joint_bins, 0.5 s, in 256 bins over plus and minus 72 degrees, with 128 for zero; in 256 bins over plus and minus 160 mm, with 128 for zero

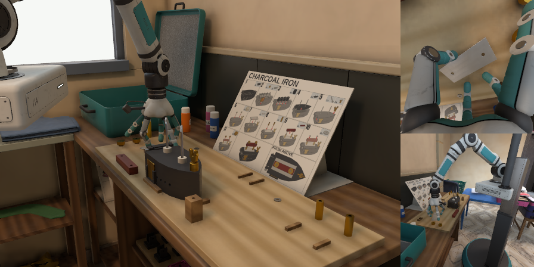R joints -54 52 97 0 32 9, 381 442 47, 0 0 -100, 71 71 0, 70, tips 0 -43 146, 113 -37 129, 25 34 147, -25 35 146, -111 -36 130. Torso joints 768. Base. Camera 398 -746 428, 10 95 -29, 99 -10 -1

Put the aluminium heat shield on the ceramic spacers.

128 131 127 128 126 128 102 128 131 128 128 128 128 125 125 128 129 125 128 128 128 128 128 128 128 128
